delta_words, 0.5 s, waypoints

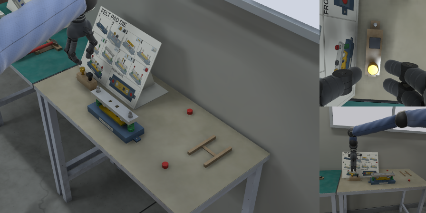R -330 1085 1685, 0 100 -1, -76 0 -66, 32, tips 0 -28 177, 15 27 178, -15 27 178. Base. Camera 1221, 0 63 78, 100 0 0

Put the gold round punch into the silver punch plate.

R left 5 down 22 away 12 tipaway 1 close 1t500500500i500499500m500499499 B500500500
